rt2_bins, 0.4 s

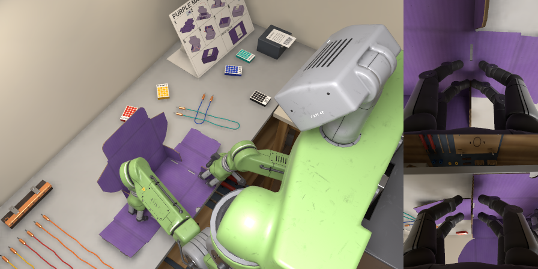R 377 -136 834, 50 1 -87, 0 100 1, 26, tips 18 -21 146, 18 21 146, -18 21 147, -18 -21 147. L 485 92 804, 1 0 -100, -1 100 0, 26, tips 18 21 147, 18 -21 147, -18 -7 141, -18 7 142. Base. Camera 1 453 2043, 33 -48 -81, -83 -56 0

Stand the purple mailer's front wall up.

0 128 128 128 128 128 128 222 128 131 128 128 124 128 128 123 128 128 133 128 128 128 128 128 128 128 202 128 128 128 128 128 128 128 128 128 128 128 128 128 128 128
